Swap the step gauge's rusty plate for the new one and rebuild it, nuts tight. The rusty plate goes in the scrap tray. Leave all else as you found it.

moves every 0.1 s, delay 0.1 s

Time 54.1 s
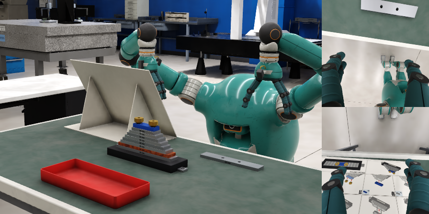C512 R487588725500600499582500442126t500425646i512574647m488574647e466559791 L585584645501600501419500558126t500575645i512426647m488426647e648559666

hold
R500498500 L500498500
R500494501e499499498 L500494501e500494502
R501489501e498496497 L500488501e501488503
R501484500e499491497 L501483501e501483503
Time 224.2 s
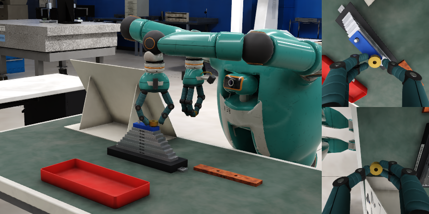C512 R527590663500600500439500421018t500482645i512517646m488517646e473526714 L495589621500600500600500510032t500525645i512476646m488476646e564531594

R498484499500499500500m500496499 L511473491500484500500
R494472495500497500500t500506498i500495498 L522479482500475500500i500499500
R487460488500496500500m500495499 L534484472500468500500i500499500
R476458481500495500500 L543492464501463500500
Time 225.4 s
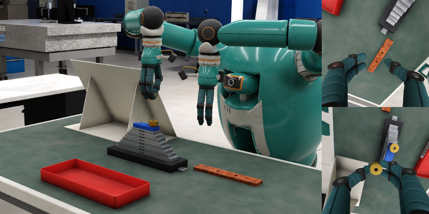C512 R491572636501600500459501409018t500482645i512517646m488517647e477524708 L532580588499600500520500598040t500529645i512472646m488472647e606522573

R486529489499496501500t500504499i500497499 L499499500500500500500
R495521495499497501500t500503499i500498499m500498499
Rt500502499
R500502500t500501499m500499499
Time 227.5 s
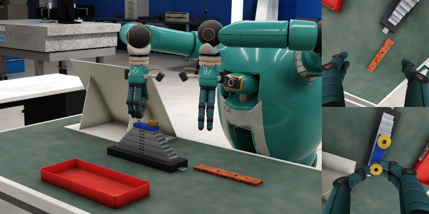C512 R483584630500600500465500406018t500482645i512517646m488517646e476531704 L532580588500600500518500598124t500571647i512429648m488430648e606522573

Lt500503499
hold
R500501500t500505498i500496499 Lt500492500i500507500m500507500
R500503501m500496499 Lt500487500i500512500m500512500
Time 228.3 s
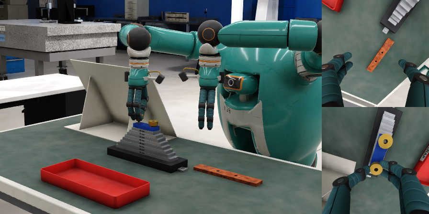C512 R483586630500600500465500406019t500481645i512517646m488517647e476532705 L532580588500600500518500598101t500560645i512442647m488442647e606522573

R500504500 Lt500494500i500512500m500512500
Lt500493500i500512496m500511497
Ri500497499m500497499 Lt500492500i500512491m500511492
Rt500503499i500498499 Lt500492500i500513485m500513486
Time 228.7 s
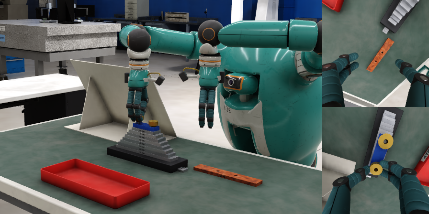C512 R483587630500600500465500406019t500481645i512517646m488517647e476532704 L532580588500600500518500598078t500553646i512457645m488456645e606522573

Rm500498499 Lt500492497i500505492m500510487
Lt500491493i500503493m500504493
Rt500505498i500496499m500496499 Lt500491490i500502497m500501497
Rt500506498 Lt500491489
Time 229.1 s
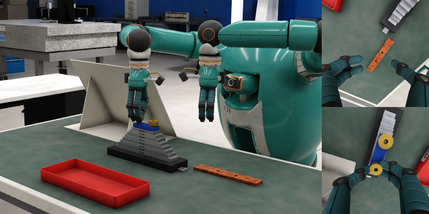C512 R483587630500600500465500406019t500481645i512517646m488517646e476532704 L532580588500600500518500598057t500541641i512467633m488468632e606522573

R500501500500505500500t500508497i500494498m500494498 L503504501500504500500t500496494i500501499
R500501500500513500500 L507511502500509500500t500498495
R501501500500528500500 L514521502500514500500t500498496e512504497
R501501500500545501500t500508497m500494498 L521531503500519500500t500498501i500502499m500502499
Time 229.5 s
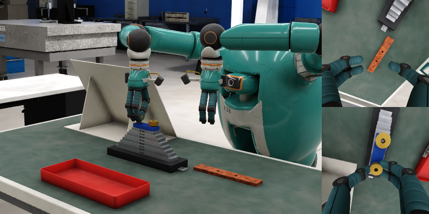C512 R483587630500600500452500412018t500482645i512517646m488517646e476532704 L534584589500600500527500596049t500535632i512468631m488468631e607523573

R501501500500555501500t500509497i500493498m500493498 L525536505500520500500t500494501i500506498m500506498
R501501500500558500500 L525538505500520500500t500499500i500501500m500500499
R501501500500559500500t500509497m500492498e502493498 L521532504499519500500t500500497i500498500m500498500
R500501500500559500500 L515523503500516500500t500502498i500497501m500497501
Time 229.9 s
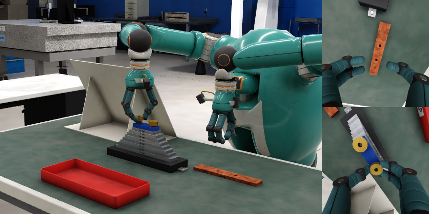C512 R483587630500600500403500475017t500482645i512517646m488517646e476531704 L545599590500600500555500584043t500531631i512471630m488471630e615528570

R500501500500559500500 L509512502500510500500
R500501500500559500500 L503505501500504500500
R500501500500559500500t500508497i500494498m500494498
R500501500500559500500t500507497 L500500500
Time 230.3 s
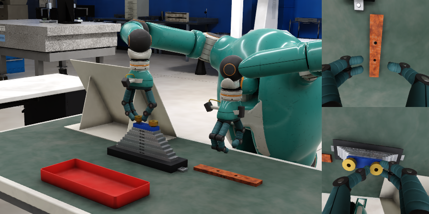C512 R483587630500600500419500559017t500482645i512517646m488517646e477528704 L548604591500600500565500576047t500533630i512469631m488469631e618531569

R500501500500559500500t500507498i500494499e502493499
R500501500500559500500
R500501500500559500500t500509497i500493498m500493498
R500501500500559500500i500494498m500494498
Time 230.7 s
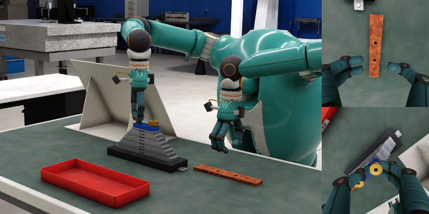C512 R483587629500600500495500600018t500482645i512516646m488516646e478526704 L548604591500600500565500576047t500533630i512469631m488469631e618531569

R500501500500559500500t500508497i500495498
R500501500500558500500i500496499m500495499e503491499
R500501500500559500500t500507498m500496499
R499501500500559500500
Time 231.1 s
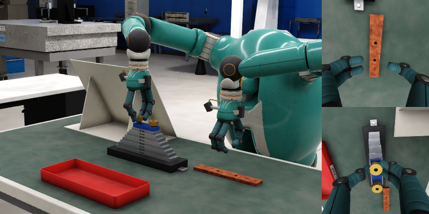C512 R482587630500600500574500567018t500482645i512516646m488517646e479523704 L548604591500600500565500576047t500533630i512469631m488469631e618531569

R500501500500559500500
R500501500500559500500
R500501501500559500500t500506498i500496499
R500501501500558500500m500496499
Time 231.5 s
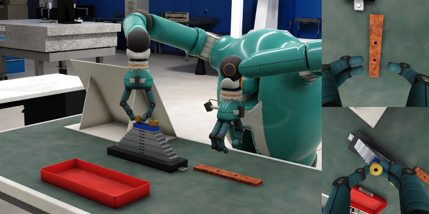C512 R482587630500600500599500485018t500482645i512517646m488517646e480520704 L548604591500600500565500576047t500533630i512469631m488469631e618531569

R500501500501559501500i500497499e506489498
R500501501501559500500t500505498
R500501500500543500500
R499501500500520500500
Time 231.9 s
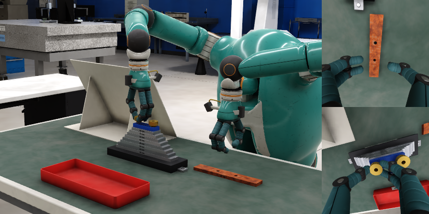C512 R483587630500600500554500416018t500482645i512517646m488517646e482516703 L548604591500600500565500576047t500533630i512469631m488469631e618531569

Rt500506498i500496499
Rt500508498i500495499m500495499
Rm500494498
Rt500504499i500498499m500497499 L499505500
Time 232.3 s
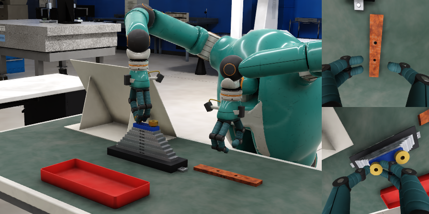C512 R483587630500600500545500411018t500482645i512517646m488517646e482515703 L548604591500600500565500576047t500533630i512469631m488469631e618531569

R500501500500499500500t500499500i500500499m500501500 L499514500
R500500500500491500500t500498500i500502500m500502500 L499525499
R500500500500479500500t500497500i500503500m500503500 L498534499e491512499
R500500500500465500500t500496500i500504500m500504500 L498534500
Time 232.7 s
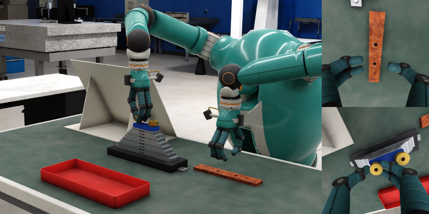C512 R483587630500600500554500416021t500480645i512519646m488519646e482515703 L548612591500600500565500576047t500533630i512469631m488469631e617534569

R500499500500451500500t500495500i500505500m500505500 L499527500
R499500499500443500500 L501520500
R500500499500441500500 L500514500
R500500499500440500500 L500508500
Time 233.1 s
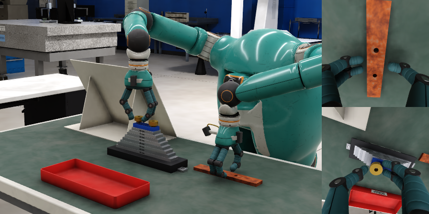C512 R482587630500600500597500475031t500475645i512523646m488524646e480518704 L547623591500600500565500576047t500533630i512469631m488469631e615539569

R500500499500440499500i500501500
R500500499500441499500e498506500 L500501500
R501501499500441500500
R501500499500440500500
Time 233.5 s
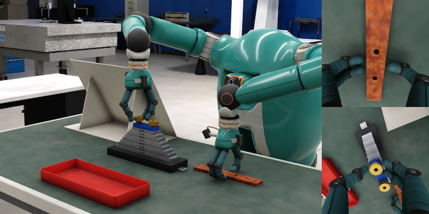C512 R482587630500600500580500560032t500475645i512524646m488524647e479522704 L547624591500600500565500576047t500533629i512469631m488469630e614540569

R501500500500440499500
R500500500500440499500 Li500499500
R500501500500441500500
R501500499499441500500e499504500
